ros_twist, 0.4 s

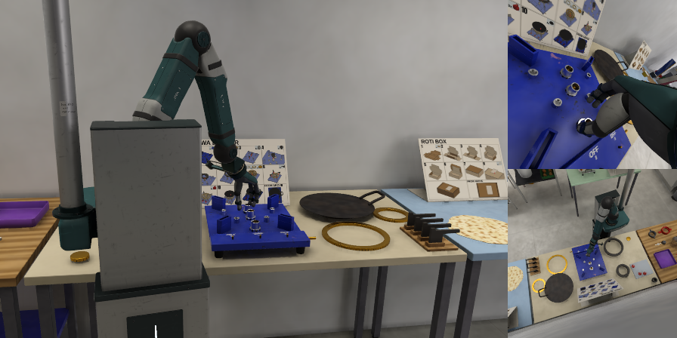R 271 -347 948, 0 0 -100, 49 -87 0, 44, tips 15 17 125, 24 76 125, 7 76 125. Base. Camera -1115 62 1464, 92 -29 -26, -29 -96 3

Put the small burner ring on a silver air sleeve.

twist: {linear: {x: 0.170, y: 0.162, z: 0.005}, angular: {x: 0.00, y: 0.00, z: 0.58}}
gripper: {position: 0.044}
thumb: {thumb_x: 0.000, thumb_y: 0.000, thumb_z: 0.000}
index: {index_x: 0.000, index_y: 0.000, index_z: 0.000}
middle: {middle_x: 0.000, middle_y: 0.000, middle_z: 0.000}
cmd_vel: {linear: {x: 0.000, y: 0.000}, angular: {z: 0.000}}
